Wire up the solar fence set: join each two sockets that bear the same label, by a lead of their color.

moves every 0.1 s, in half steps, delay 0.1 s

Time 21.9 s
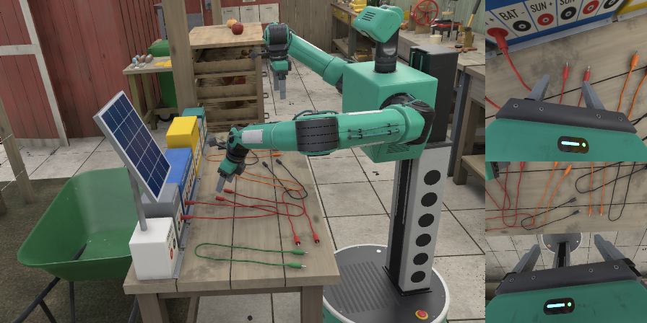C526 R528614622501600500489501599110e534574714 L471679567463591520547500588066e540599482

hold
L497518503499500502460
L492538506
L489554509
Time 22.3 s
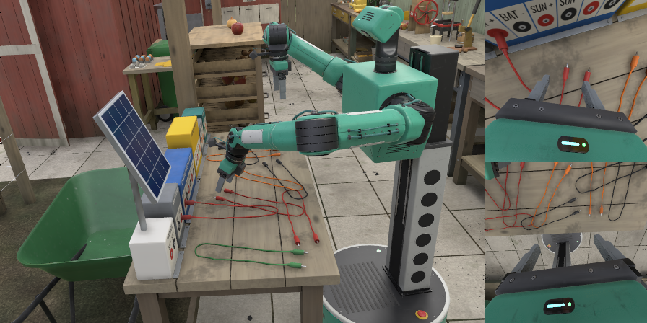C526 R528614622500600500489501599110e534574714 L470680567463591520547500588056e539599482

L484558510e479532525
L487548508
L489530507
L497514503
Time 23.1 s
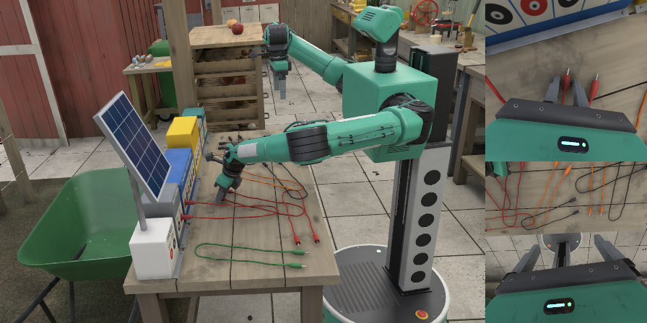C526 R528614622500600500489501599110e534574714 L466694569463591520547500588026e535607487

hold
hold
L503496499
L503478499
L503456499
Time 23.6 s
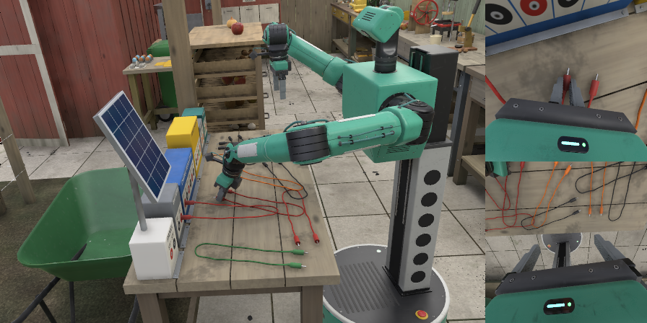C526 R528614622501600500489501599110e534574714 L467694569463591520547500588013e535607487

L502432494e512466489
L501420484500496500500e518456485
L502424463500492500500
L502444437500490500500
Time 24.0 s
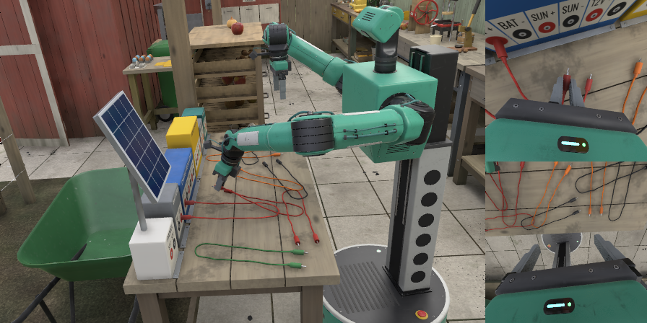C526 R528614622501600500489501599110e534574714 L466679567462591519546500589013e538600485

L500470411500488500500
L499488394500484500500e544498443
L498498390500484500500e545500445
L498498390500484500500e544506449
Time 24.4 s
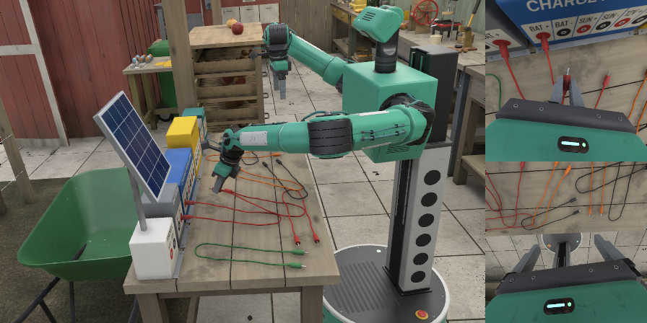C526 R528614622501600500489501599110e534574714 L466674547460591515536500593013e546597474

L499500388500484500500e546512450
L499498388500484500500e545514454
L498498390500484500500e543510459
L498498390500484500500e542510463
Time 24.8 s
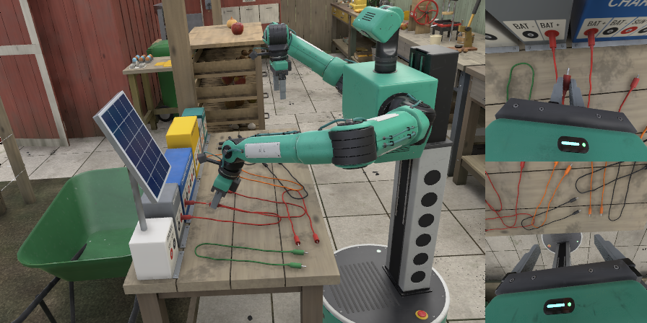C526 R528614622501600500489501599110e534574714 L465674524459591511525500597013e557599462

L498498390499484502500e540510467
L499498388497484501500
L498498390498484499500
L498498392500484500500
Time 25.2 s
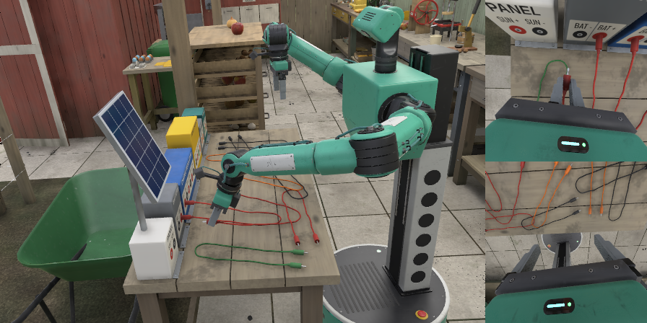C526 R528614622501600500489500599110e534574714 L465674500458590506514500599013e567601454

L493502399500486500500e522512484
L490510410500488500500e508506494
L478520438500492500500e488514504
L466528468497494501500e470518515
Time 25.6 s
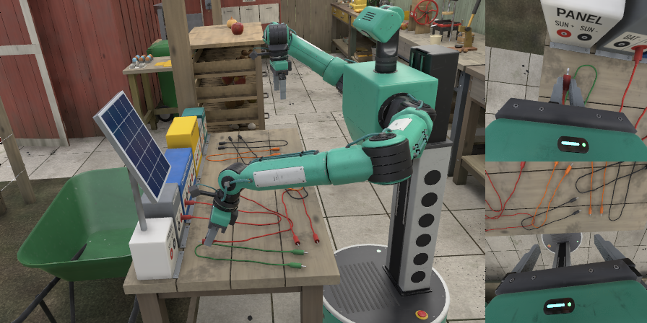C526 R528614622500600500489500599110e534574714 L462676479458591502504500600013e573603450

L457526490e456512525
L456520500
L465506505500500500500
L480500504
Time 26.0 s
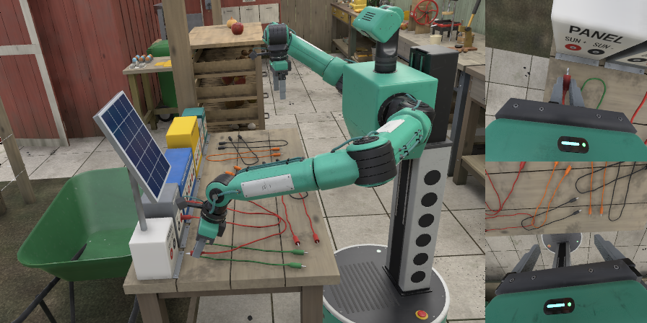C526 R527614622501600500489500599110e534574714 L454681476458591501502500600013e566606454

L493496502
L499496502
hold
hold
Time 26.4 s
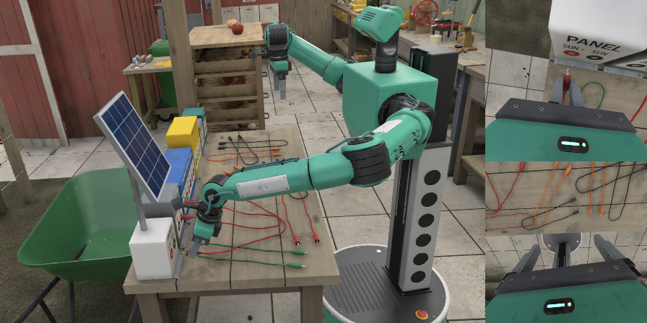C526 R528614622500600500489500599110e534574714 L451681476458591501502500600013e563607456

hold
hold
hold
L503496503
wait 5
L499498502
L491496503
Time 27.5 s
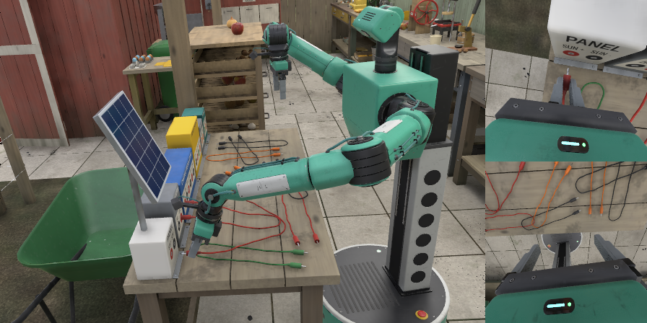C526 R528614622501600500489500599110e534574714 L451681477458591501502500600013e563607456

L480496502
L476496503
L476496503
L480496502
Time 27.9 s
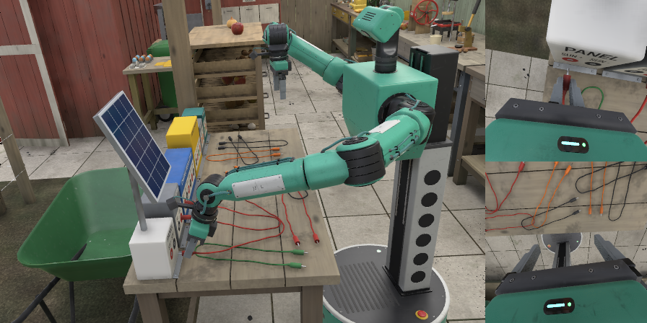C526 R528614622500600500489500599110e534574714 L447681477458591501502500600013e560608458

L484496503
L487496502
L487498502
L484496503
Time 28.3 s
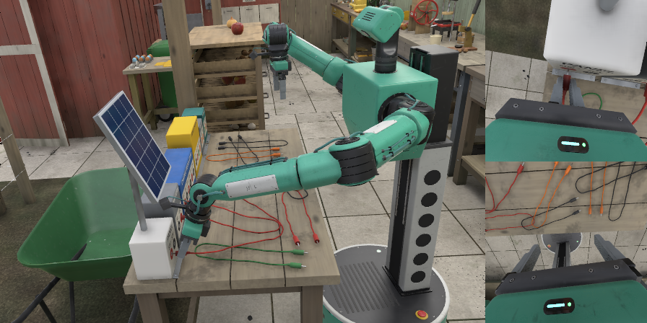C526 R528614622500600500489500599110e534574714 L443681477458591501502500600013e557608461

L482496503
L480496502
L480498502
L485498501
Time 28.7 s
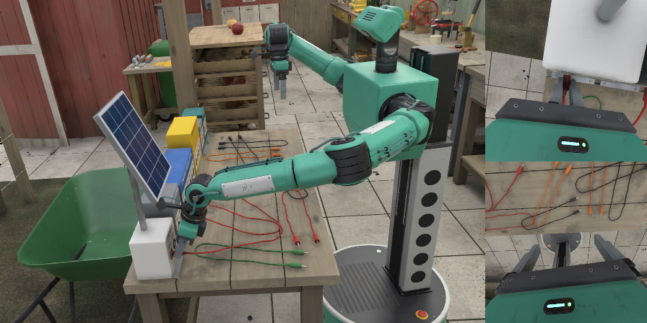C526 R528614622500600500489500599110e534574714 L441681477459591501502500600013e554610463

hold
hold
L497498501
L506498502
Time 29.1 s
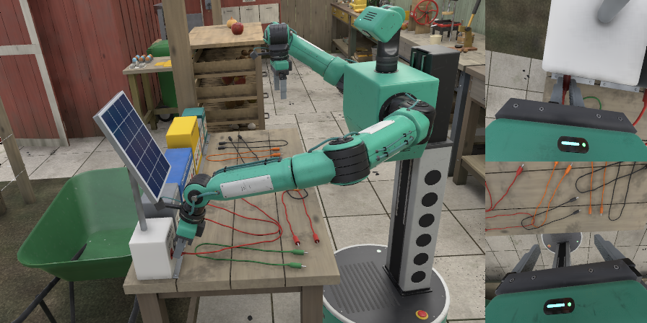C526 R528614622500600500489500599110e534574713 L441681477459591501503500600013e553610464

L508498503
hold
hold
hold
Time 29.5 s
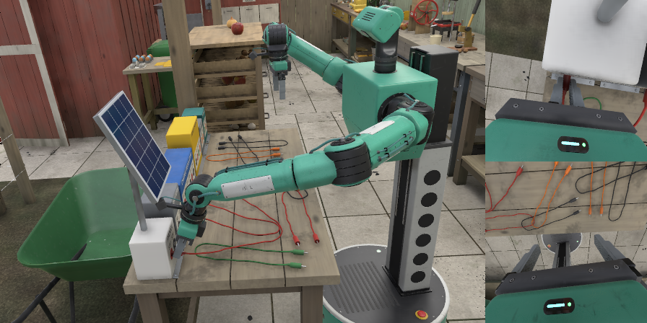C526 R527614622501600500489500599110e534574714 L441681477458591501502500600013e555609462

L503496503
L504496501500500500500
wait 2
L504496501500500500517
hold
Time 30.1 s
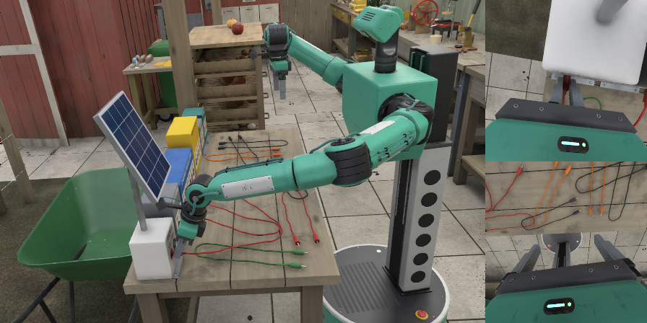C526 R528614622501600500489500599110e534574714 L441681477457590501502500600013e555610462

hold
hold
L504496501
L511486506
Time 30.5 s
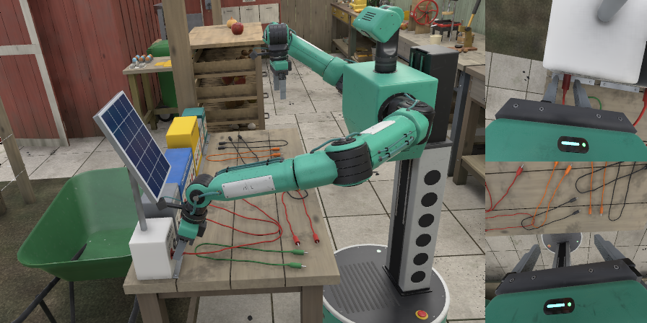C526 R528614622500600500489500599110e534574714 L441681477458591501502500600030e555609462

L522470511
L534462537502502501500
L544466565502506501536
L547478587500514500500e513476494
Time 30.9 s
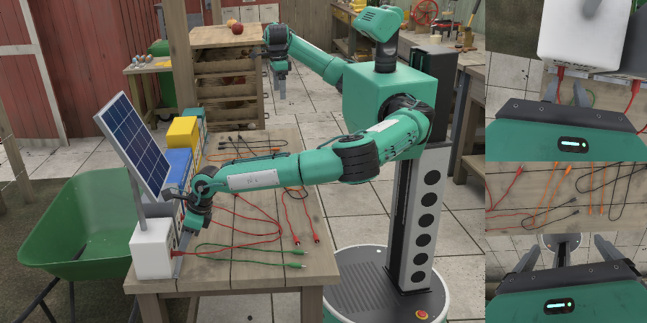C526 R528614622501600500489500599110e534574714 L446675482457590502503499600030e558607460

L547490602500524500500
L545496607500530500500
L547498608501532498500
L547498608501534498500e488494511
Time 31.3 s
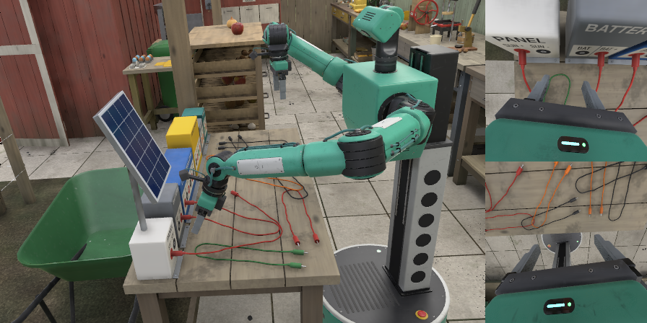C526 R528614622501600500489500599110e534574714 L455673503458590509521500598066e561603458

L547500608500534500500e485492514
L547498608500534500500e482496515
L547498608500534500500e477498520
L547498608500532500500e474498523
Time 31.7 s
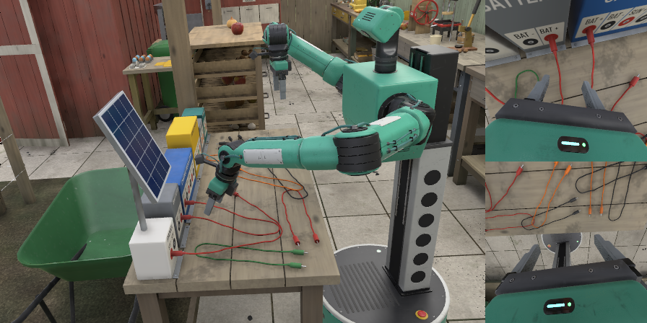C526 R528614622501600500489500599110e534574714 L465673526462590519544500590066e559602460

L547498608500532500500e470500526
L547500608501534498500e467500531
L547500606501534498500e466500533
L545502605500530500500e462500540
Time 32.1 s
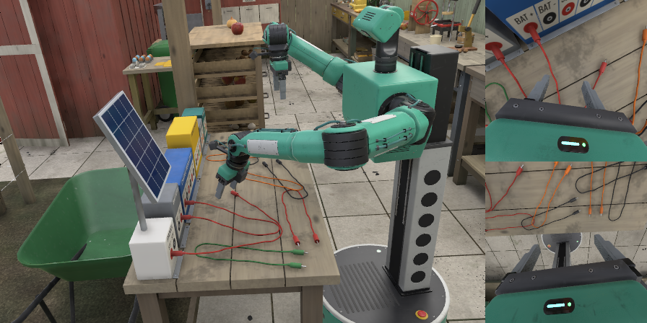C526 R528614622501600500489500599110e534574714 L475674549468591528565500576066e554601465

L544504603500526500500e461500542
L534510589500518500500e460504546
L522518568500510500500e466508539
L510520541e476510528
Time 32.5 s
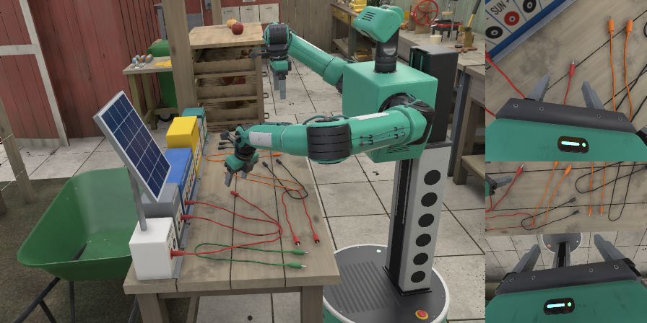C526 R528614622500600500489500599110e534574714 L482675567473591532576500565066e546600474

L501516517e487510515
L499508504
hold
hold
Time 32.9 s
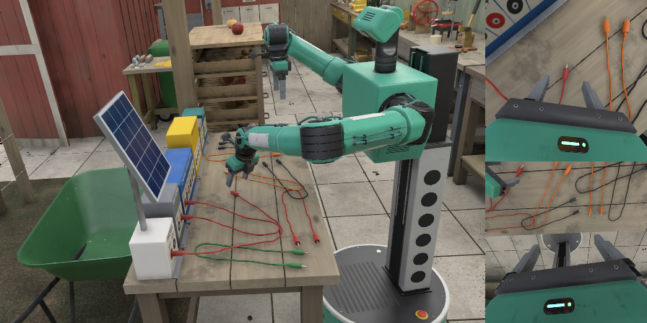C526 R528614622501600500489500599110e534574714 L483679573473591533577500564066e542602478

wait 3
L503500499
hold
L503498499
hold
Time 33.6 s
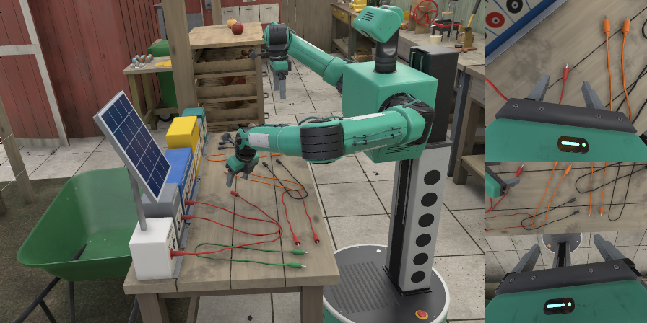C526 R528614622501600500489501599110e534574714 L483679573473591533577500564066e542602477

hold
L499518502500500500460
L496538505
L492554510
L489558513e480532521
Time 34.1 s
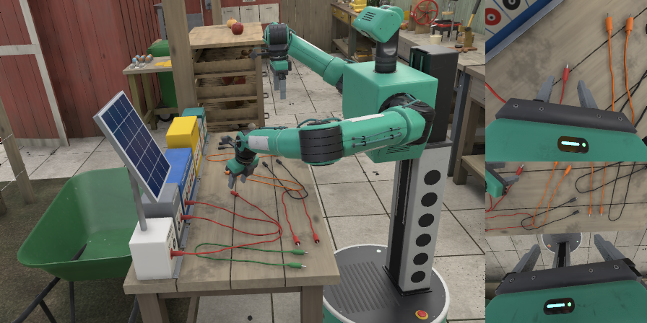C526 R528614622500600500489501599110e534574714 L482683573473591533577500564037e541604478

L492550512e483526520
L494532511e489516513
L498514506
hold
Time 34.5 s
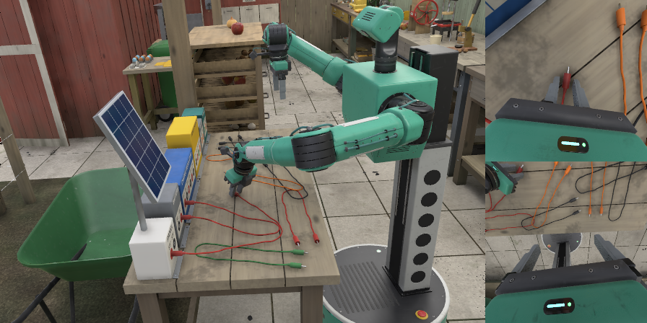C526 R528614622501600500489501599110e534574714 L480693576473591533577499564026e538609482

hold
L503498499502502501474
hold
L503498499499500502500
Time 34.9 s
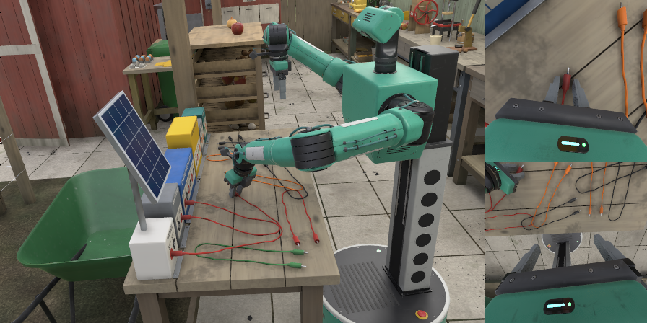C526 R528614622501600500489501599110e534575714 L480694576473591533577499563016e538610482

hold
L502494501
L502476501
L502456501500498500500
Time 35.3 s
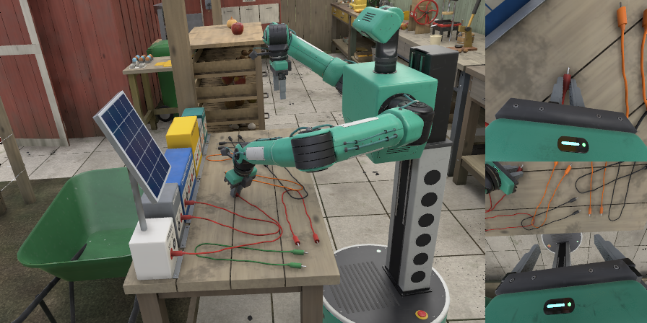C526 R528614622501600500489501599110e534575714 L480693576473590533577500563013e538609482

L501444498500486500500
L499440497500474500500
L496442494500466500500e502460507
L492446491500462500500e501460509
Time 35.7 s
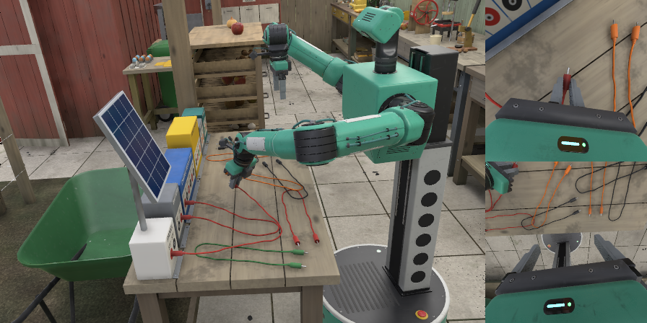C526 R528614622501600500489500599110e534575714 L480685576471590531573500569013e539604481

L485454482500460500500e502468507
L477464475500460500500e503476505
L468480470502460501500
L461498470500460500500
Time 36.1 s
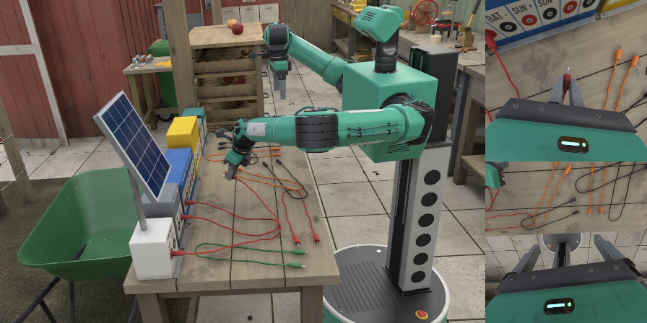C526 R528614622501600500489500599110e534574714 L476673572463591520548500588013e540596483

L458512475500460500500
L457520484499462502500
L459524491499464502500
L460524495499468502500e474516540
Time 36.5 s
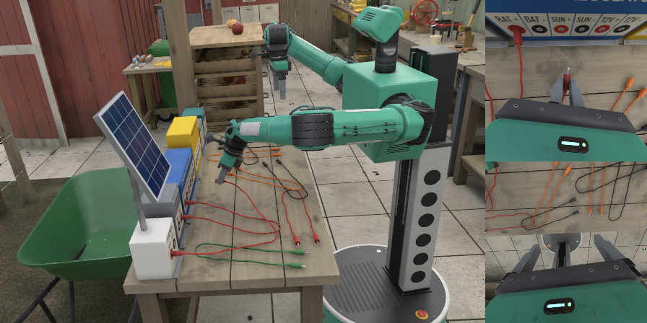C526 R528614622501600500489500599110e534574714 L467676567459591509520500598013e537597487

L454522498500478500500e477514539
L452516499500488500500
L462508500
L477500501
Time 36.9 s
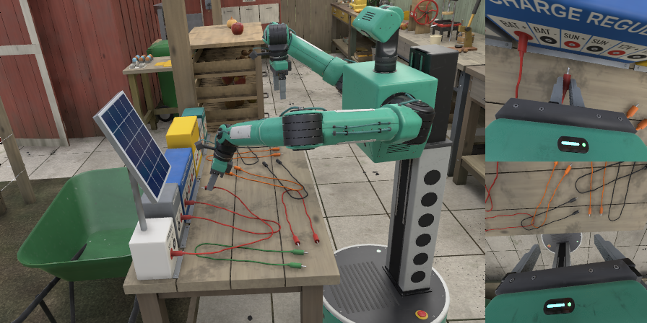C526 R528614622500600500489500599110e534574714 L457681566458591501503500600013e532600494

L490498499
hold
hold
hold
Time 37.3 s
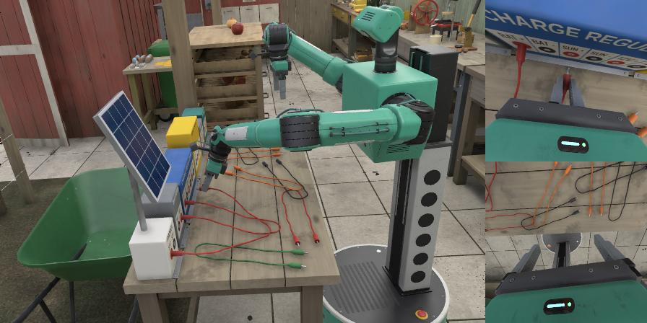C526 R528614622500600500489501599110e534574714 L453681567458591501503500600013e531602496

L498498499
L489496501
L482496503
L479498501
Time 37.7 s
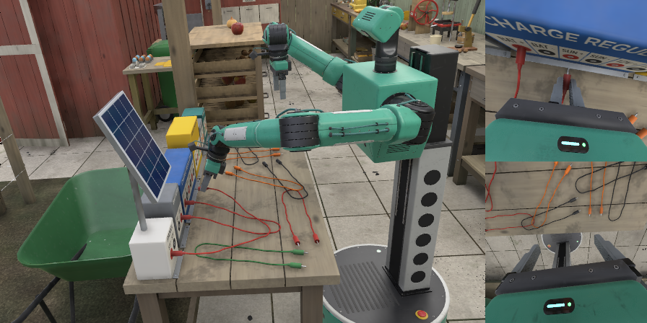C526 R528614622500600500489501599110e534574714 L452681567458591501503500600013e531602496

L479498499
L484496499
L487496500
L487498500
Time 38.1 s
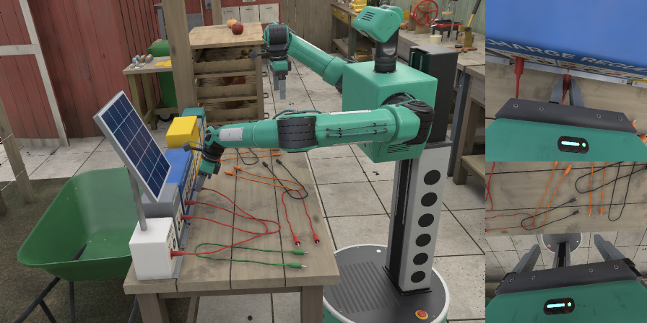C526 R528614622501600500489501599110e534574714 L447681567458591501503500600013e530603499

L485498499
L483498501
L483498501
L481498500
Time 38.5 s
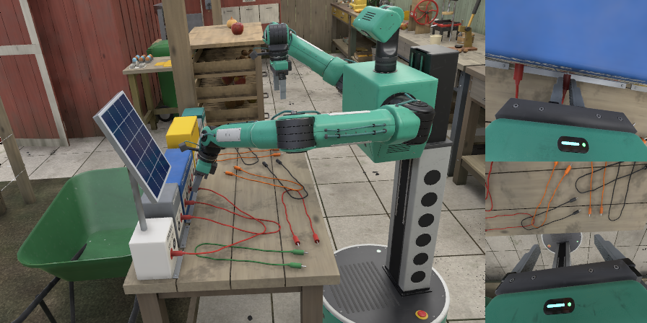C526 R528614622500600500489500599110e534574714 L444681567458591501503500600013e529605501

L481498500
hold
hold
hold
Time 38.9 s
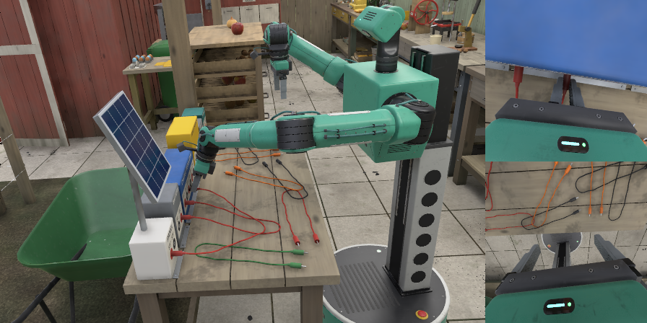C526 R528614622500600500489500599110e534574714 L443681567460591501503500600013e528606502

L496498499
L504498499
L506498500
L506498500501500503500
